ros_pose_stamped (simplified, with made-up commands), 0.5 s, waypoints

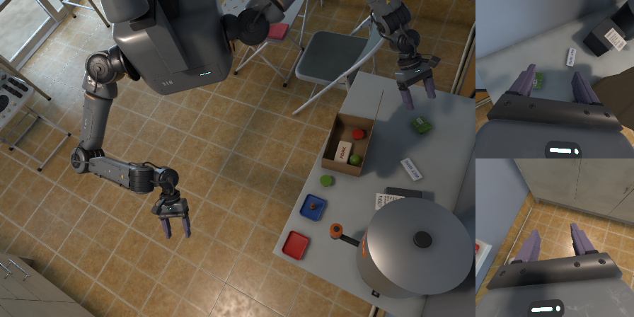R 535 -153 157, 74 -9 -67, -12 -99 0, 60. L 251 742 209, 64 20 -74, 31 -95 0, 72. Base. Camera 845 258 1217, -46 -14 -88, 12 97 -22
right_pose: {position: {x: 0.5352, y: -0.1527, z: 0.1574}, orientation: {x: 0.912, y: -0.053, z: 0.406, w: 0.025}}
right_gripper: {position: 0.0604}
left_pose: {position: {x: 0.2506, y: 0.7415, z: 0.2090}, orientation: {x: -0.922, y: -0.145, z: -0.355, w: 0.054}}
left_gripper: {position: 0.0718}
base: {forward: 0.0000, left: 0.0000, turn_left: 0.000}

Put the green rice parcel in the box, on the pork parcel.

right_pose: {position: {x: 0.5354, y: -0.1527, z: 0.1575}, orientation: {x: 0.912, y: -0.053, z: 0.406, w: 0.025}}
left_pose: {position: {x: 0.2325, y: 0.7970, z: 0.0742}, orientation: {x: -0.929, y: -0.158, z: -0.330, w: 0.058}}
